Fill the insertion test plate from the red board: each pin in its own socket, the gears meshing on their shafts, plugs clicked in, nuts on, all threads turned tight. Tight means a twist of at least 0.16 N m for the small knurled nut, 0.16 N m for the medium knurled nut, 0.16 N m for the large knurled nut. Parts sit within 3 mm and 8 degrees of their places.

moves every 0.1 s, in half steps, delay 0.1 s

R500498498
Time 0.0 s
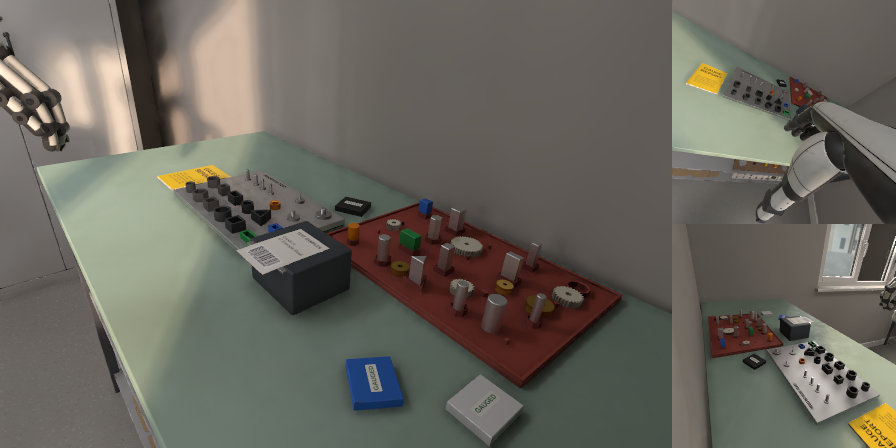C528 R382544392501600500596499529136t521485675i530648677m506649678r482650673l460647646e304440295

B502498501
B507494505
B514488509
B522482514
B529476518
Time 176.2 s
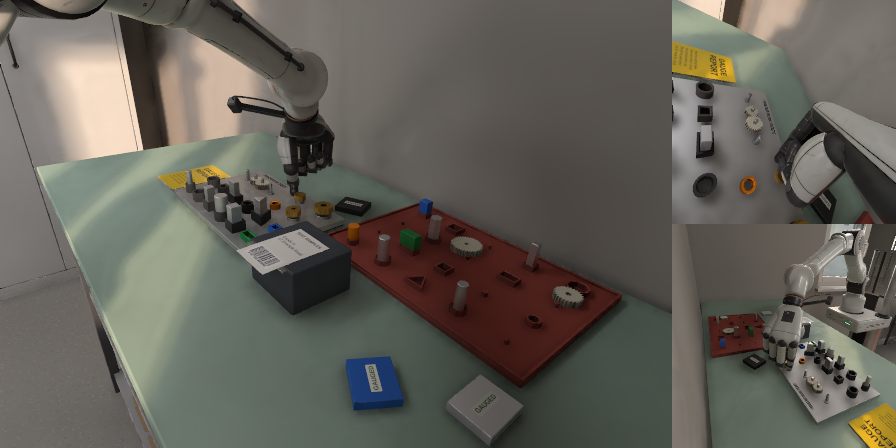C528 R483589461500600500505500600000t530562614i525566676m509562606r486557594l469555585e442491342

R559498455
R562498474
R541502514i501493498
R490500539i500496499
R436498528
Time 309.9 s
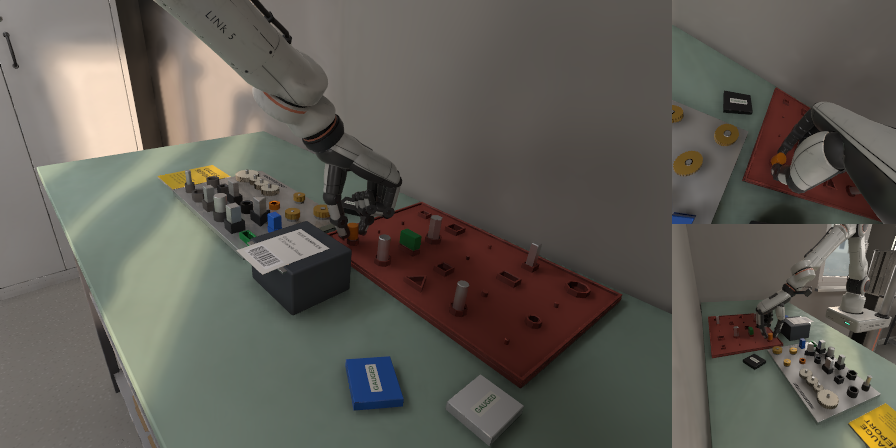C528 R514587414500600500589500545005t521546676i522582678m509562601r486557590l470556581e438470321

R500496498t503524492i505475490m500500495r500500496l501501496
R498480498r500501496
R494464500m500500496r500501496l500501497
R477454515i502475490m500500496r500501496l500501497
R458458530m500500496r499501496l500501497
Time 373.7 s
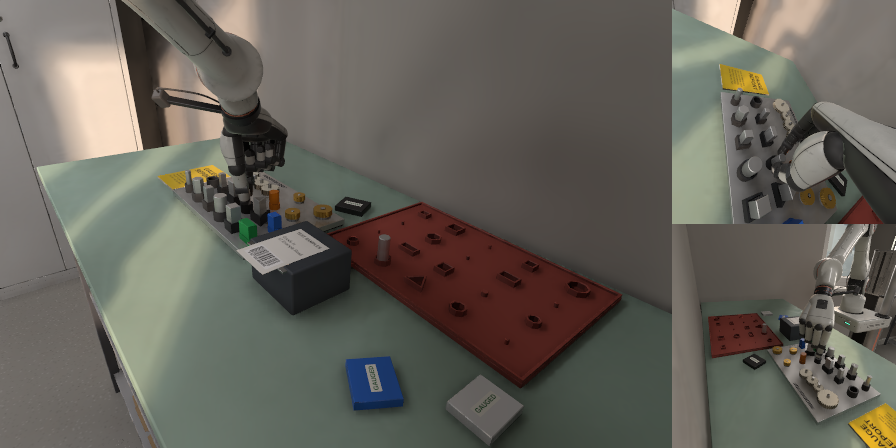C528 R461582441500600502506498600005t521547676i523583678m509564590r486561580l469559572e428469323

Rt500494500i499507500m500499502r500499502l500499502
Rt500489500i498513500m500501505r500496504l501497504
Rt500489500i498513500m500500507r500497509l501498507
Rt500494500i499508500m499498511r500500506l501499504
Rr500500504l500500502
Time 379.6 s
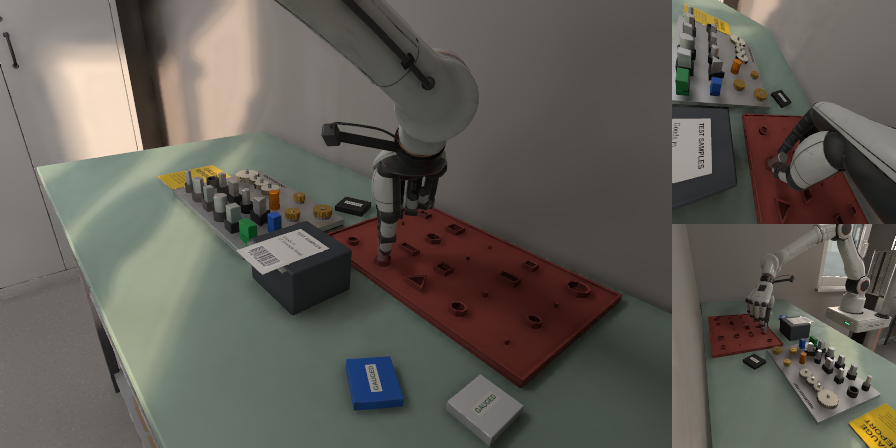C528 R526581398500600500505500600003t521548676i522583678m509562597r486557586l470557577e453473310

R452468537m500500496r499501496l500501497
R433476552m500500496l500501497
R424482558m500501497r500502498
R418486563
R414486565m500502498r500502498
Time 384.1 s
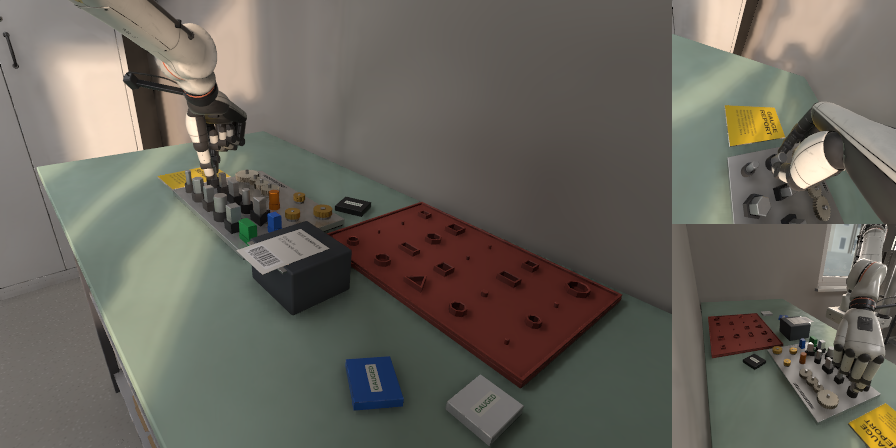C528 R435582473500600501506499600004t521548676i522583678m509564589r486560579l469559572e421484344

hold
Rt501511497i502488496
Rt500504499i500496499
Rt500499500i500501500
R500498498t500499500i500501500
Rt500498500i500501500
Rt500498500i500502500
Rt500494500i499506500m500499502r500499502l500499502
Rt500490500i499512499m500501505r500496504l501496504
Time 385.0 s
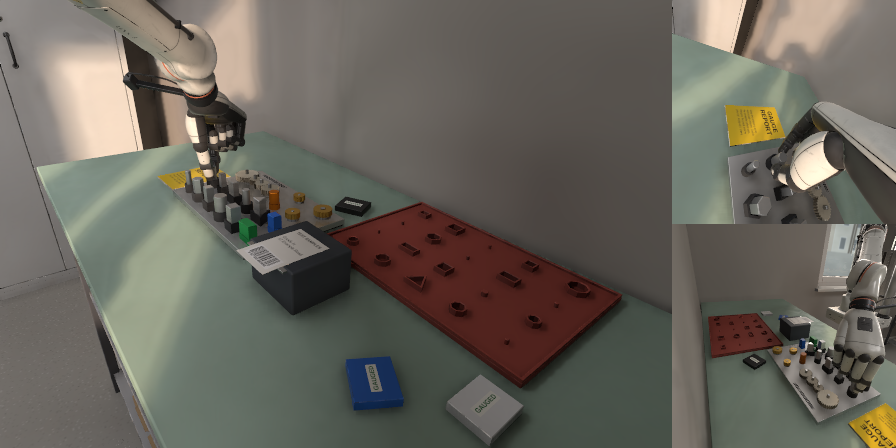C528 R435582473500600500506500600011t521544677i522588678m510564590r486560580l469559573e421484344

Rt500486500i499515500m500500507r500498508l501498507
Rt500484500i500516500m500496508r500499506l501499505
Rt500483500i500516500m499498509r500500504l500500503
Rt500486500i500514500m499499508r500500503l500500502
Rr500500503l500500502
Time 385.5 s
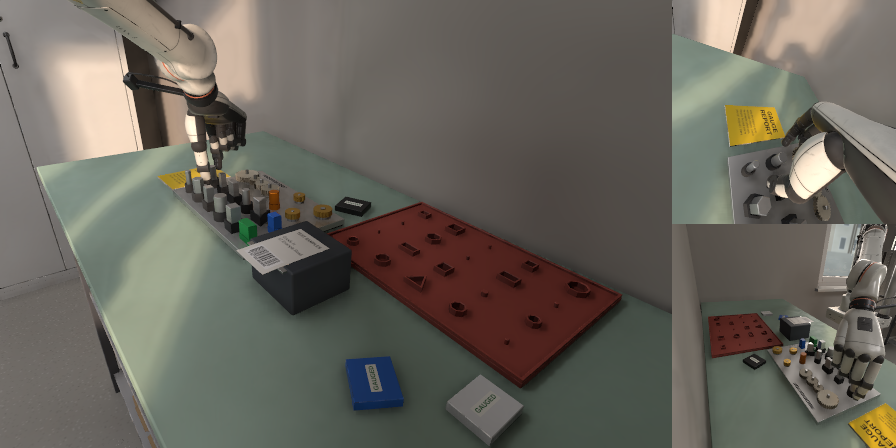C528 R435582473500600501506500600043t521522677i521611678m509561602r486557588l469556580e421484344

Rr500500503l501500502
Rr500500503l501500502
Rr500500503l500500503
hold
Rl500500502
hold
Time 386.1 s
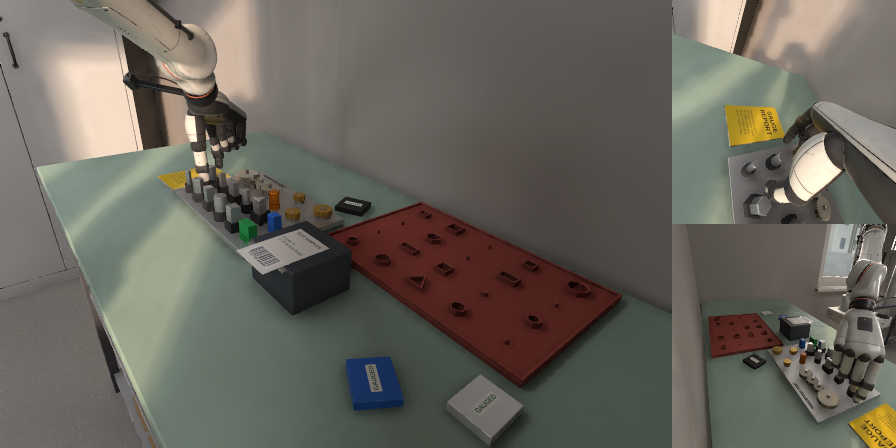C528 R435582473500600501506499600052t521516677i521617678m509562605r486557594l469556585e421484344

hold
R500494496
R500478496
R498458498
R490438495
R477428491
R453422483
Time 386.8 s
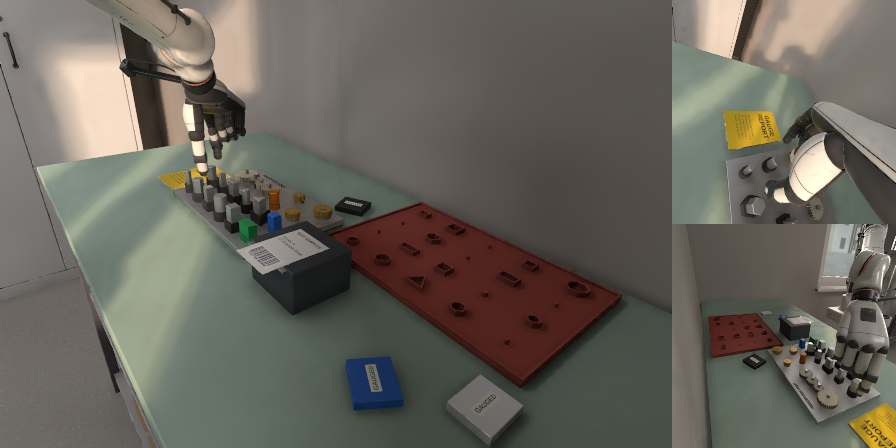C528 R434573473499600501506499600052t521516677i521617678m509562605r486557594l469556585e419480340

R433430476
R415440473
R408450470
R406454468
R406454468
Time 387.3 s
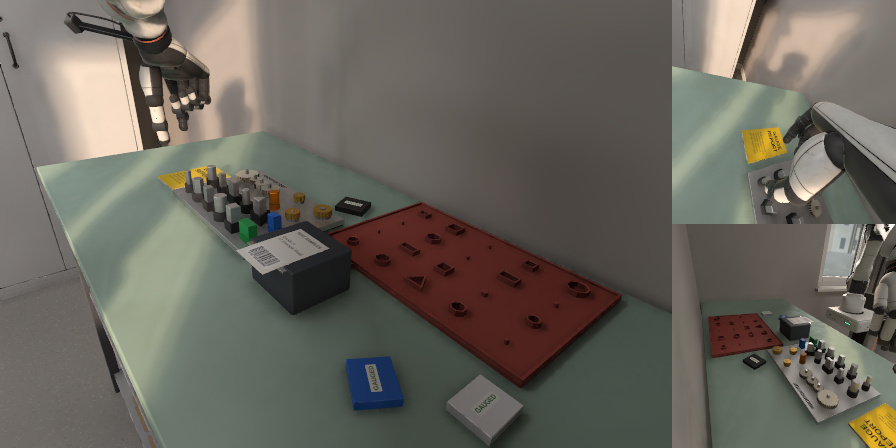C528 R416558467500600501506499600052t521516677i521617678m509562605r486557594l469556585e412473332

R416458471
R425466474496498500500
R445482481
R461496486498500500500
R479502491
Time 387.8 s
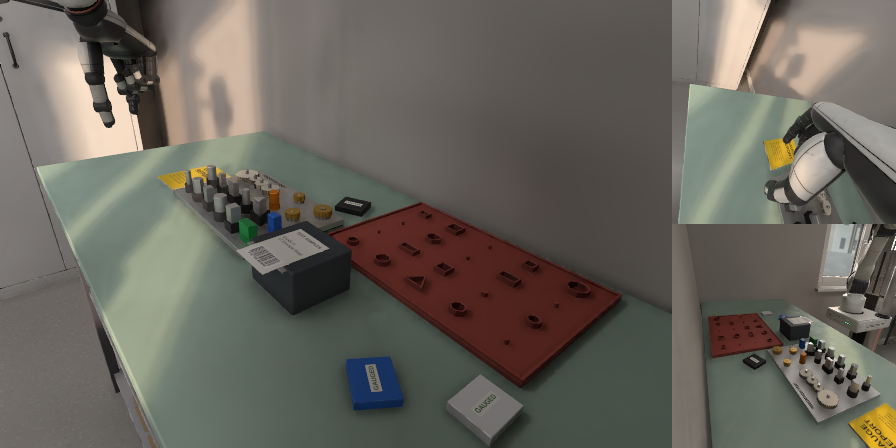C528 R395548461500600500505500600052t521516677i521617678m509562605r486557594l469556585e405468326

R494498496
hold
hold
hold
hold
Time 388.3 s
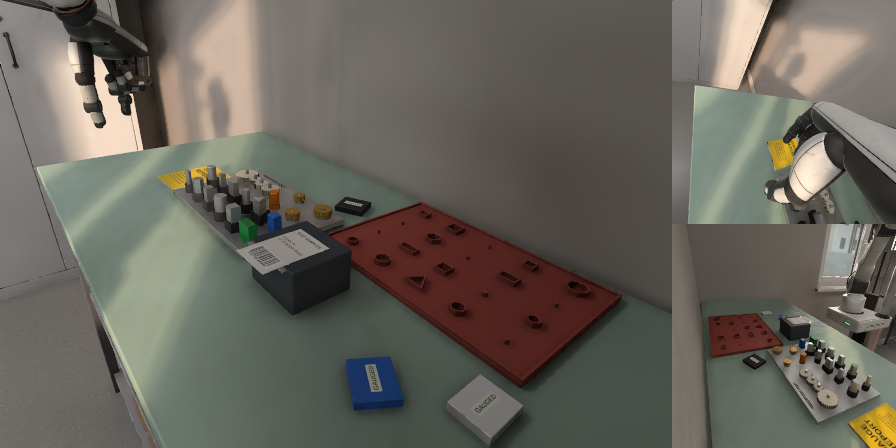C528 R392549460500600500506500600052t521516677i521617678m509562605r486557594l469556585e404468325

hold
hold
hold
hold
hold
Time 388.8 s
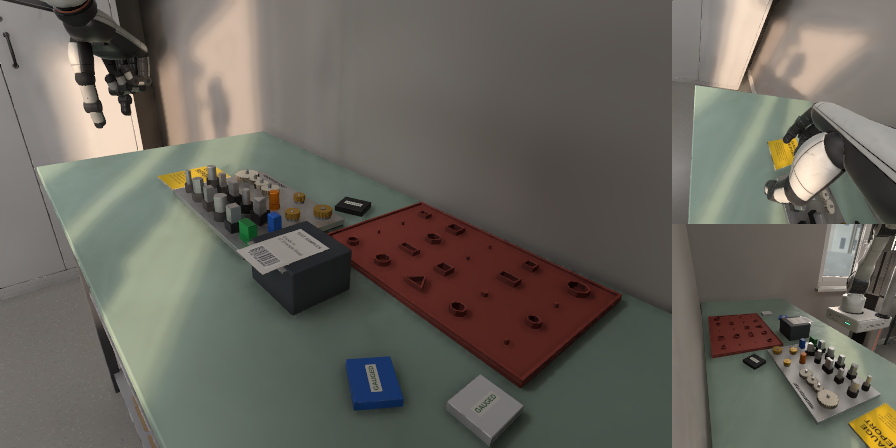C528 R392549460500600500506500600052t521516677i521617678m509562605r486557594l469556585e404468325

hold
hold
hold
hold
hold
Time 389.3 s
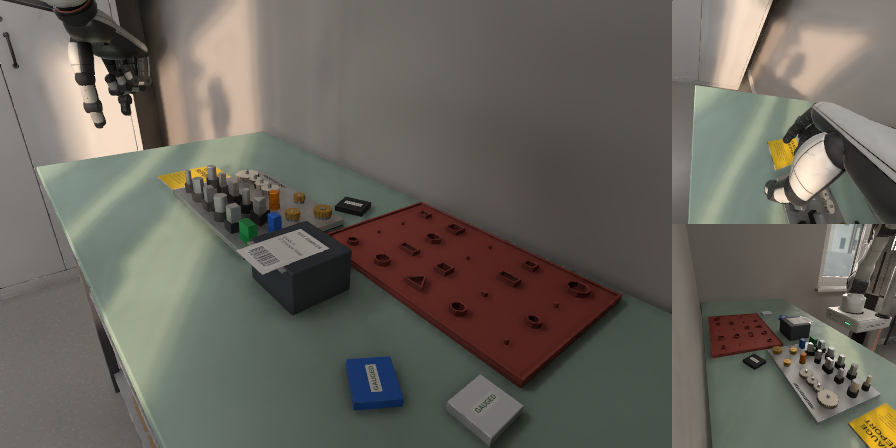C528 R392549460500600500506500600052t521516677i521617678m509562605r486557594l469556585e404468325

done
